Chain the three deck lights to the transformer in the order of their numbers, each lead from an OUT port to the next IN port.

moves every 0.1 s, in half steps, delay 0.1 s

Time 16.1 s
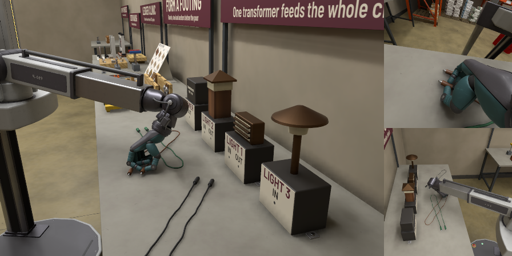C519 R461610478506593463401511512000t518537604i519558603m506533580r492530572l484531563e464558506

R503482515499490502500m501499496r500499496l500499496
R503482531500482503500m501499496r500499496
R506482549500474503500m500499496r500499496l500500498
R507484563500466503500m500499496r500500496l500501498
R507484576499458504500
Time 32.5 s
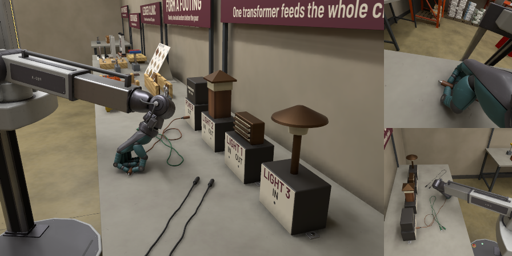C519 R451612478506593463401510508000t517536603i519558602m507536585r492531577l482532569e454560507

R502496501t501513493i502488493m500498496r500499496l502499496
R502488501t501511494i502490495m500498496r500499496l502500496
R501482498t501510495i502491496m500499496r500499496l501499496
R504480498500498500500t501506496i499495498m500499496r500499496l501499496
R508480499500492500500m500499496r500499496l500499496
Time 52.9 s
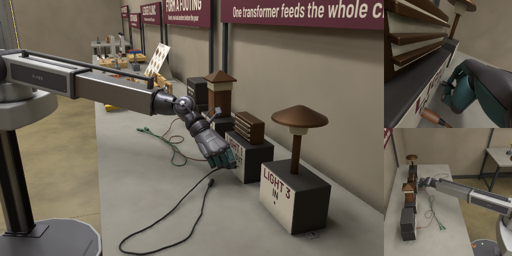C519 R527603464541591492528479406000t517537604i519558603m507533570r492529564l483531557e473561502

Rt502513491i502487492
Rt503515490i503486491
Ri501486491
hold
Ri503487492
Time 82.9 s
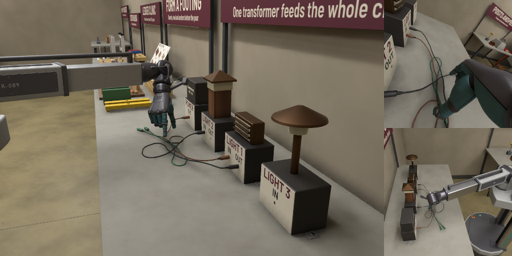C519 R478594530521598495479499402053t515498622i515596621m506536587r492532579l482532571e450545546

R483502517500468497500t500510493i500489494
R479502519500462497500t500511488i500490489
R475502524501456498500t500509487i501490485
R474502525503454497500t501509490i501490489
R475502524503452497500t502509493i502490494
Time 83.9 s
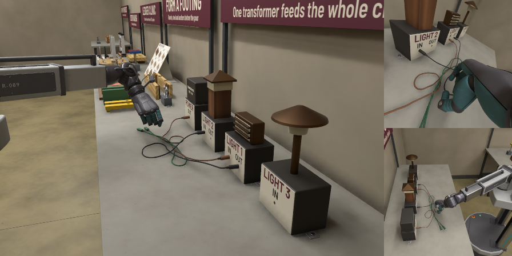C519 R466595544523596514553500415012t517525604i517569606m506536586r492532579l482532571e420546542

R475500526501450498500
R474500525503450497500t500502500
R475500524504452498500t500500499i500497498r500499499
R477500525506452499500t500504498i501493497m500499497r500499496l501500497
R477502525506452499500t500501500i500501500m500501500r500500499l500501500
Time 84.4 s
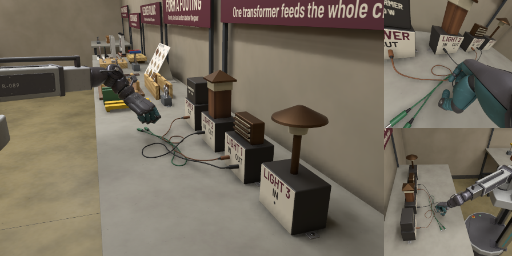C519 R458595552514596526587500451007t517528604i518564604m506536586r492531578l482532570e407546533

R477504525506452499500i500502501m500501501l500500501
R477506525504452501500
R477508525504452501500l500500501
R478512526504452501500
R478514526504452501500
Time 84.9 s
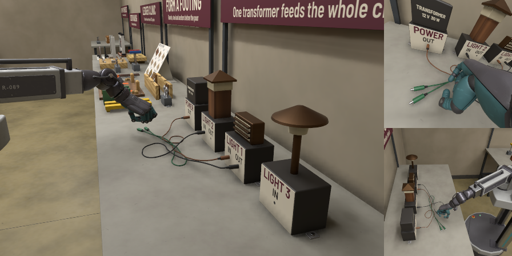C519 R451597559502595532599501489007t517529604i518566605m506536587r492532578l482532570e404548527

R478514523504454501500
R479512522504456501500
R482510519503462503500
R486510514503470503500
R491508511503478503500
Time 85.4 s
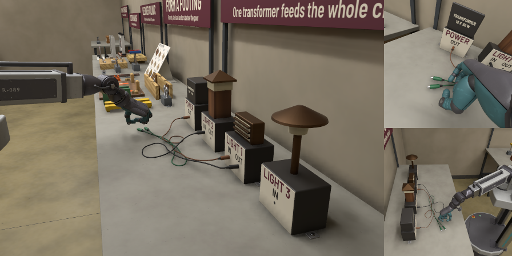C519 R444601566489594532595501530007t517529604i518566605m506536587r492532578l482532570e406551522

R494504508503484503500
R497502503502490501500
R500502500
hold
hold
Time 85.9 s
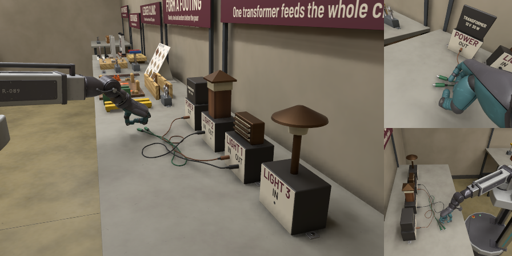C519 R443601568485594532593501538007t517529604i518566605m506536587r492532578l482532570e407552522

hold
R502506504
R504514508502498501500
R506522515502496501500
R507526519500496500500
R506528518500496500500
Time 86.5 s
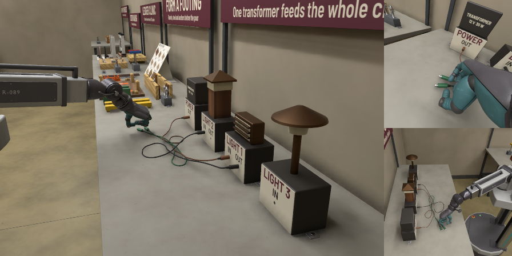C519 R444606571484593532592502540007t517529604i518566605m506536587r492532578l482532570e409556525

R504528511
R503524503502498501500
R501518498
R501514498
R501508498
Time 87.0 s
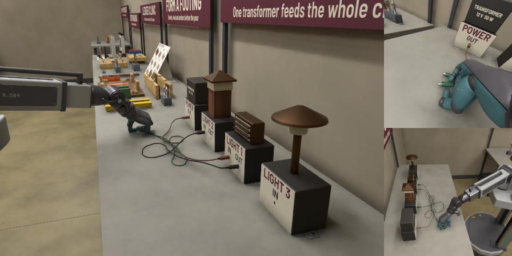C519 R444611573483593533591502541007t517529604i518565605m506536587r492532578l482532570e410561526

R501506498i499501501
R501506498499500502500i499502501
hold
hold
Rt501504500i500498501
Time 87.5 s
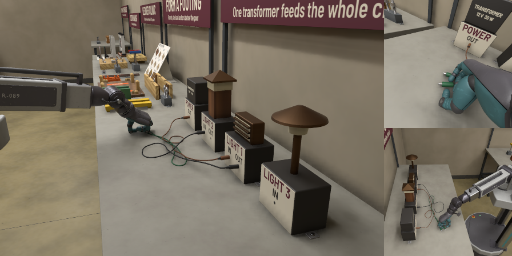C519 R444611573484593533591501541007t517529604i518565604m506536587r492532578l482532570e410561526

Rt500505500i500497501
Ri500496501
Rt500503500i500496501
Rt500502500i500496500
Rt500501500i500500501
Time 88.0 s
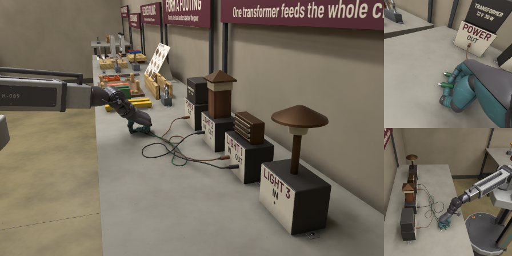C519 R444612572484593532591502541000t518534604i519559604m506536587r492532578l482532570e410561526

Rt500504497i501495497m500499498r500499498l501500499
Rt501510494i502490493m500498496r500499496l501499496
Rt501514492i503486490m500498496l502499496
Ri503488492m500498496r500499496l502499496
R501498498t501516491i503487492m500498496r500499496l502500496
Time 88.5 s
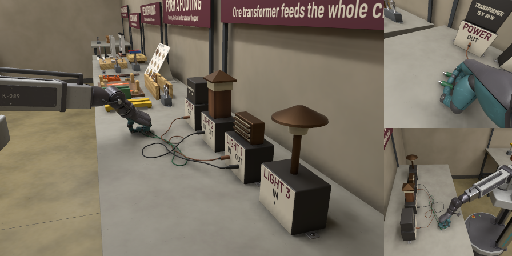C519 R444612572483593532591502541000t518535604i520556601m506535583r492531575l483531567e410561526

R501492498i503488493m500499496r500499496l501499496
R501484498t501514491i502489494m501499496r500499496l501499496
R503480497t500509494i501493497m501499496r500499496l501499496
R506480492500506500500t500506495i501495498m500499496r500499496
R513478485500514500500m500499496r500499496l500500498
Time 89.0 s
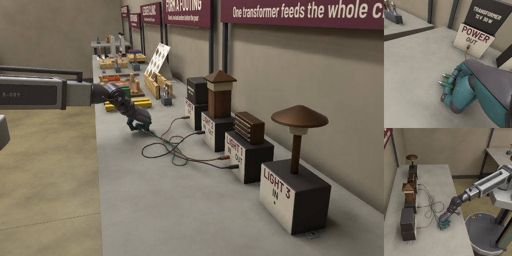C519 R444609572483593532591502541000t518536605i519557603m507533577r492529570l484530560e410559526

R522478474501522498500i501494497m500499496r500499496l500501498
R529480465501530498500m500499496r500500496
R534482456500538497500
R539480450500544497500t501508494i502491495m500501498r500500497l500501499
R542480447500548497500t500509493i502490494m500501498
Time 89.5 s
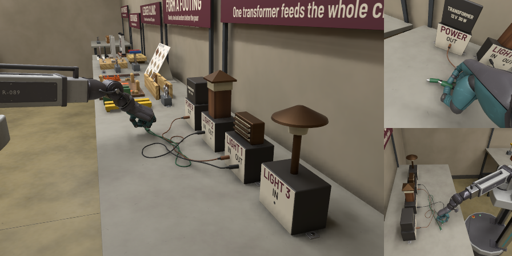C519 R451604564494593535599501515000t518536604i519557604m507532572r492529565l483531557e409555523

R543484442500550497500t500511492i502489493r499500498
R543488442498550496500t500513491i502488492
R545492443497550497500t501514489i502486491
R545496443498550499500t502515489
R546500442498552499500
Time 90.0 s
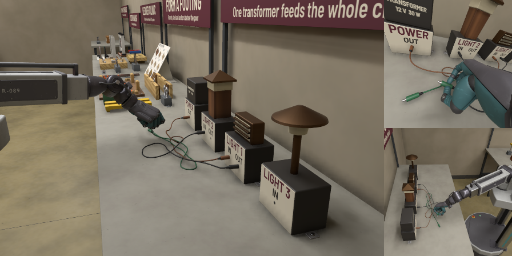C519 R464600548513593533594499466000t518537605i520556603m507533570r492528564l483531556e411552522

R545500443497552497500
R545500443497552497500
R545502443497550497500
R545504443496550499500
R547506443496552499500
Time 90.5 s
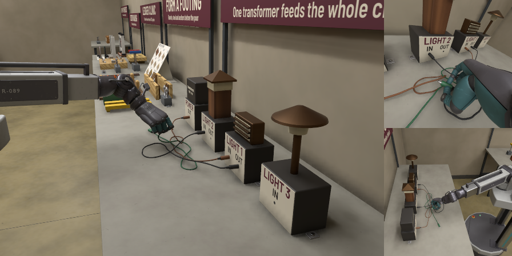C519 R476600533528593522569497428000t518537605i520556603m507533570r492528564l483531556e421553525

R547506443496552499500
R545506443496550499500
R542508447497548500500
R544508456497542500500
R551508470497534500500t502516488i502488493
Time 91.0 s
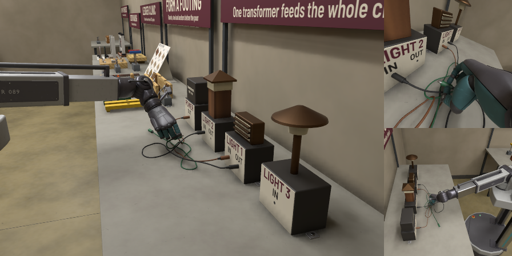C519 R487602520534594507535494406000t518537605i520556603m507533570r492528564l483531556e434554527

R550508484497522500500t501514489i501489494
R544506497t501509492i501493497m500500499r500500498
R531504503500502500500t501507494i501495498
R516502503t500507494
R506500499
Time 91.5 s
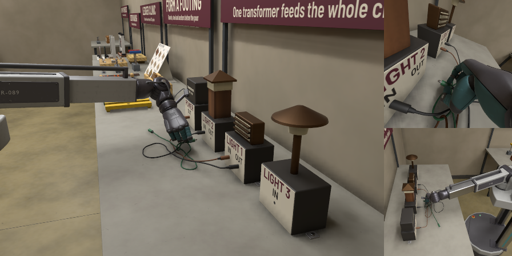C519 R497603517535594501522493403000t519537604i519558605m507532569r492528563l483531556e449556530

Ri501493496r500501499
R501500498
hold
hold
hold
R510500501500498500500
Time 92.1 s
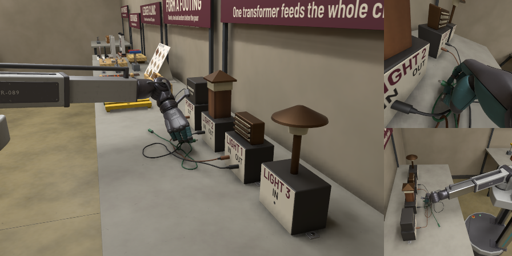C519 R497603517535594501522493403000t519537604i519558605m507532569r492529563l483531556e450556530

R516500503500496503500
R520498504499494504500
R523498504499494504500
R522500505499494502500
R519500505499496502500
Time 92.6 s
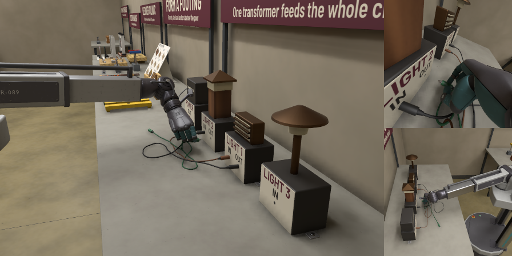C519 R502603519532595502526493404000t519537604i519558605m507532569r492529563l483531556e454556531

R517500504
R519498503502498501500
R519498503t500506495i502492495
R517500501500498500500
R514500502
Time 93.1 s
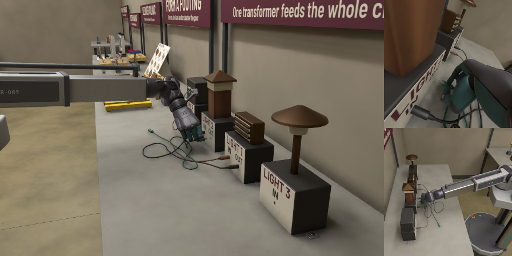C519 R506603520531595503528493404000t519537604i519558604m507532569r492529563l483531556e458556532

R513500503
R512500502
R510500501
R510500501
R510498501
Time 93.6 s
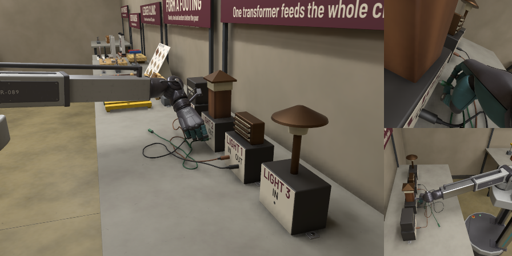C519 R509603521532595502529493405000t519537604i520558604m507532569r492529563l483531556e461556533

R510500501t500507495i501491495
R509502502t500509494i501489494
R509502502t501510493i502488492
Rt501512492i502487491
Rt501513491i503485490
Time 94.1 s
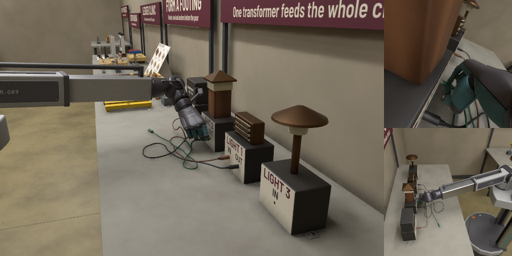C519 R510603521532595502529493404000t518537604i519558604m507532569r492529563l483531556e462556533

Rt501514490
Rt502514490
hold
Rt503517487i503484489m500500501l501500501
Rt503520484i504481486
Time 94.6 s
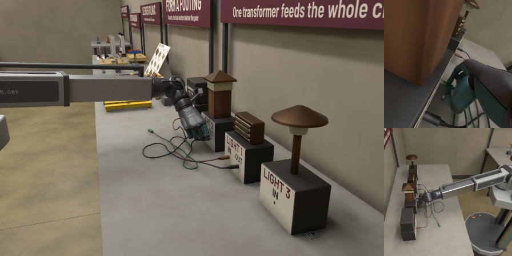C519 R510603521532595502529493404000t517537604i520556603m507532569r492529563l483531556e462556533

R507500501t503521483i504481485
R510500501t504522482i505480484
R512502502
R513502503
R516502503
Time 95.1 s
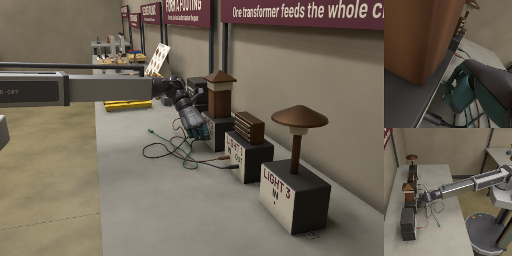C519 R511603522532595502529493404000t517538604i519556603m507532570r492529564l483531556e463556534

R517502504
R518502507
R518502507t504521483i505479482
hold
hold
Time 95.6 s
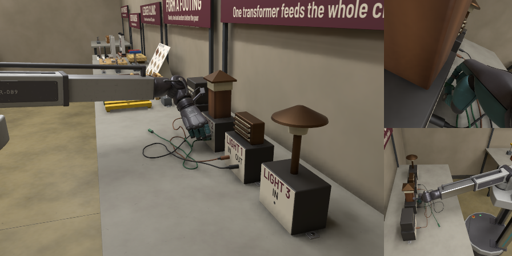C519 R512603522532595502528493404000t515538604i519557603m507532570r492529564l483531556e464556534

R510502503
R504502498
R498502496
R497500495
R498500496
hold
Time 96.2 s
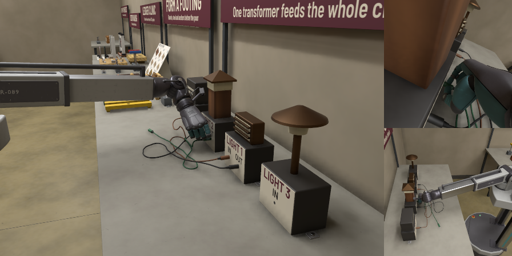C519 R512603522532595503529493405000t517538604i520557603m507532570r492529564l483531556e463556534

hold
hold
Rt501512492i502488492
Rt499500500i500501500r500500501l500500501
Rt500499500r500500501l500500501
Rr500500499l500500499
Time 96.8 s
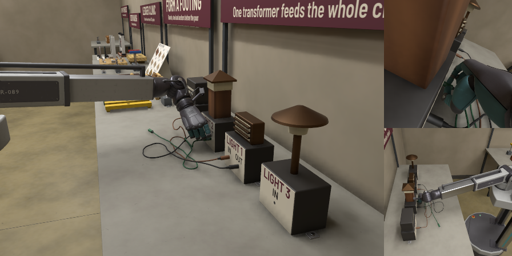C519 R512603522532595502529493405000t517537605i520557603m507532570r492529564l483531556e463556534

R500502497t500499499i500501500r500500499l500500499
Rt500499499m500500501r499500500l500500501
Rt500495500i499505501m500500502r500500501
Rt500491500i498509502m500501508r500499505l500500508
Rt500491500i498509502m500502509r500501510l500500505
Rt500497500i499504501m499502509l500500507
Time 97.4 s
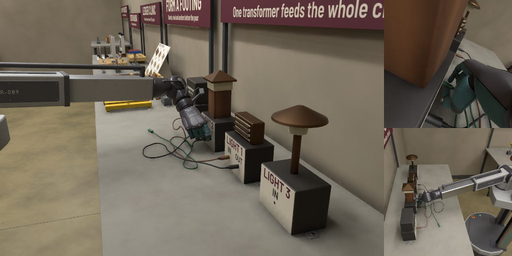C519 R511603521532595502529493404007t517528604i518566605m507533577r492528569l482531561e463556533

Rm499503508l501500506
Rm500501503r499502505l500501508
Rt500501499m500501503
Rm500501503l500501503
R501494498l500501502
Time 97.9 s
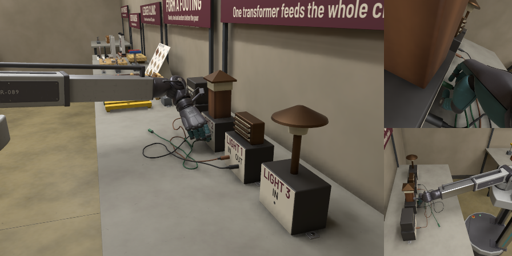C519 R511603521532595502529493405008t517529604i518567606m506535584r491531578l482532569e463556533

R498488499
R494480498
R491474495m500500501
R481470492
R463468488
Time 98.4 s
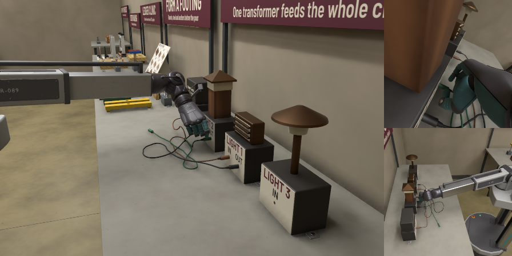C519 R509598521532595502529493404008t517529604i518567606m506536587r491532579l482532570e461551533

R450472492500492500500
R442480504502478501500
R446492518504466501500
R454500530504456501500
R461506535504452501500
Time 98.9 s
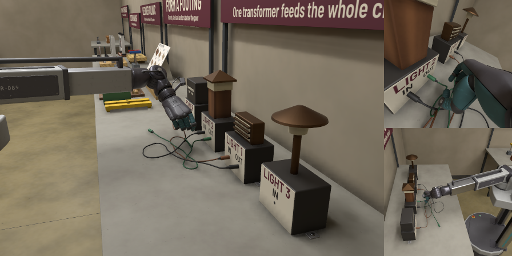C519 R495594524530595511550495414008t517529604i518567606m506536587r491532579l482532570e443547528

R462508536504452501500
R465506536506452502500
R465504536505452504500
R464502537505452504500
R464500537505452504500
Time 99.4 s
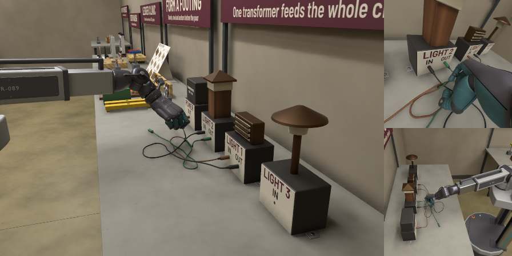C519 R486595534520595525580498440008t517529604i518567606m506536587r491532579l482532570e432547523

R464500537505452504500
R465500536505452504500
R465500536505452504500
R465500536505452504500
R465502539503452505500
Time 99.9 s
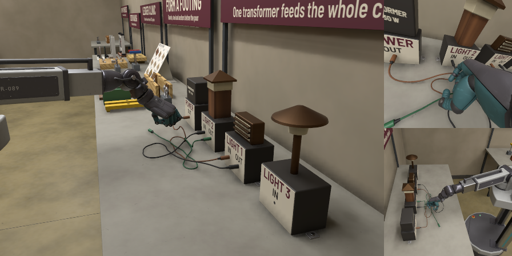C519 R474595546503594534599502485008t517529604i518567606m506536587r491532579l482532570e424547517

R465506539502452507500
R466510537502450507500
R465512536502452507500
R465514536501452506500
R468514536501454506500
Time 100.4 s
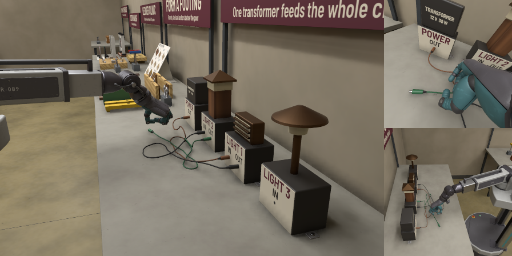C519 R465597555486594532597507524008t517529604i518567606m506536587r491532579l482532570e425547516

R472514531501460506500
R475512526502466504500
R481508520502474504500
R487506515502480504500
R494504508500488503500
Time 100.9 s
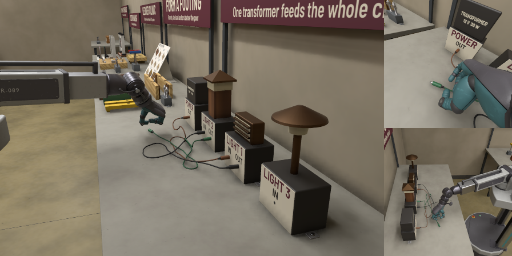C519 R457600563474593525584509553008t517529604i518567606m506536587r491532579l482532570e428550519

R497502503499494502500
hold
hold
hold
R500506503502500501500
R499514510
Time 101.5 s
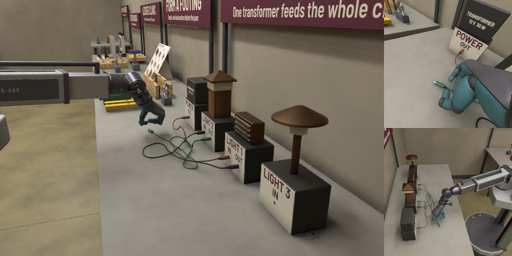C519 R456601564472593524582510557008t517529604i518567606m506536587r491532579l482532570e429550520

R499522517
R499528520
R499530517
R501530511
R501524506
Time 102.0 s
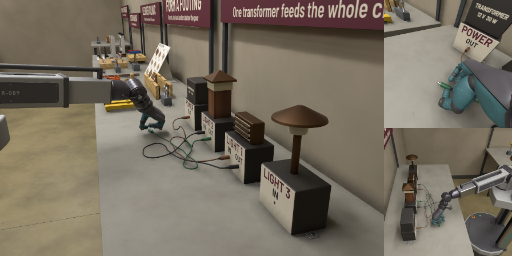C519 R456608569471593524582510557008t517529604i518567606m506536587r491532579l482532570e429556524

R502518501
R501514498
R500510497
hold
R500506497i499500501
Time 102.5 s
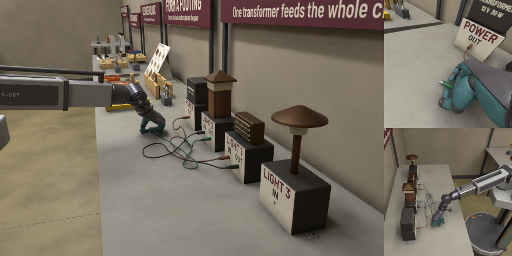C519 R456611569472593525582510557007t517529604i518566604m506536587r491532579l482532570e429559525

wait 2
Rt500501500i499500501
Rt500505501i500496501
hold
Rt500504500
Ri500496500
Rt500502499i500496500
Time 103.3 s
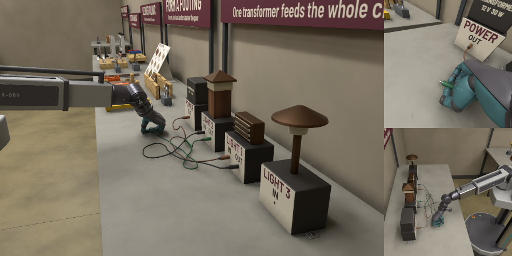C519 R456612569472593524582510557000t517534604i519560603m506536587r491532579l482532570e429560525

Rt500502500
Rt500501499i500499500
Rt501507496i501494497m500499497r500499496l501499498
Rt502513492i502489493m500498496l501499496
Rt502514492i503487492m500498496r500499496
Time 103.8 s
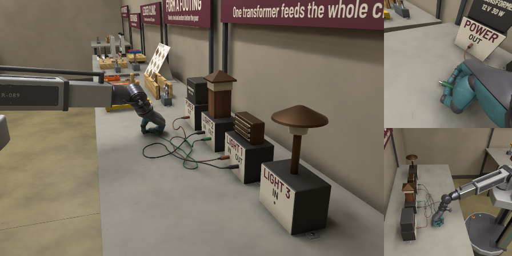C519 R456612569472593524582510557000t517536603i519558603m506535585r491531577l482532569e429560525

R501494498m500498496r500499496l502499496
R501486498t501512494i499490495m500498496r500499496l502500496
R501480496t501511494i501492496m500499496r500499496l501500496
R504480493500502500500t501507496i501494498m500499496r500499496l501499496
R509480479500508500500i500494497m500499496r500499496l500499496
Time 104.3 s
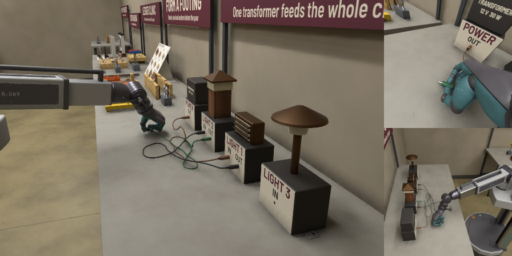C519 R456609569472593524582510556000t517537604i520557603m507533578r491529571l484531561e429557524

R516482462502512501500m500499496r500499496
R523484441503518500500m500499496r500499496
R530488426501524498500m500500496r500500496l500501499
R536488410500530497500r500500496l500501499
R539486400498534499500t501507495i501492495m500500497
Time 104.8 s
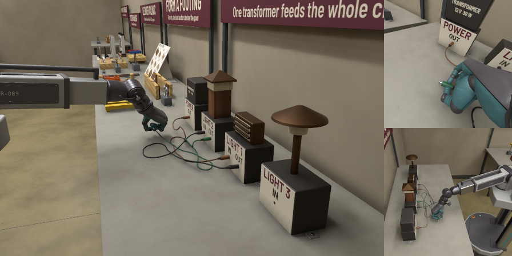C519 R461605556476593529590509543000t518537604i520558604m507532573r492529567l483531558e428554515

R542486394500534500500t501509494i501491494m500501498r500500497
R542486397500534497500t502510493i502489493m500501498r500500497
R543488395500536497500t502512492i503488492
R542488394498536499500t502514491i503487491
R542492394498536499500t501515490i503486490
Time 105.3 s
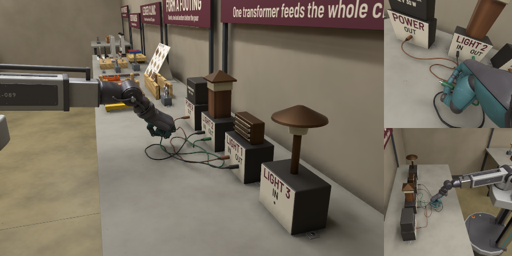C519 R472602528488593536599508512000t518537604i519557603m507533570r492528565l483531557e428551497

R543494395498534499500
R543498395497534497500
R543500395497536497500
R542500394500536497500
R543500395500536497500
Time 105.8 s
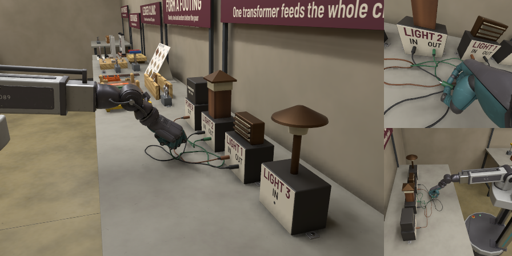C519 R483601501501593537598507480000t518537604i520557603m507533570r492528565l483531557e431551481

R543500395497536497500
R543500395496536499500
R542500397497534497500
R542502397497534497500
R542502394498536499500
